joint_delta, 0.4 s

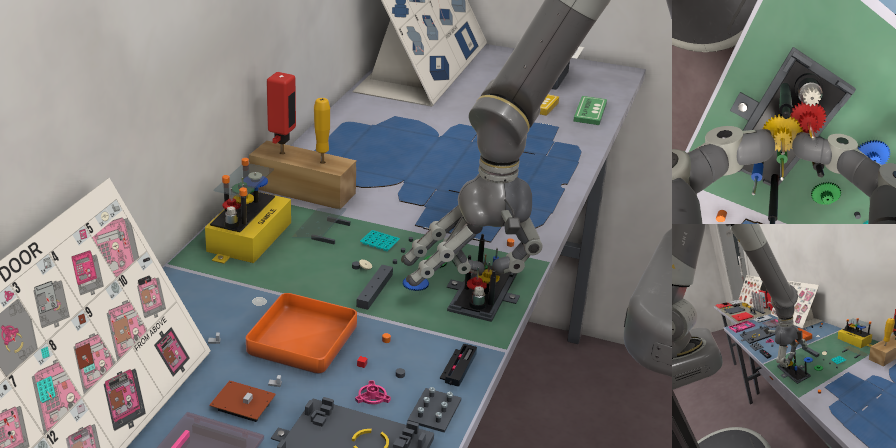R joints 22 21 12 135 -16 28 -44, 424 -74 50, 1 0 -100, 84 55 1, 13, tips 0 -19 158, 30 125 157, 0 17 160, -30 124 158. Torso joints 733. Base. Camera -36 1360 1002, 39 -77 -50, -89 -46 1

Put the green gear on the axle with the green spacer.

R493455484462519591562501t500500500i500499501m500501500r500501499 B500500500
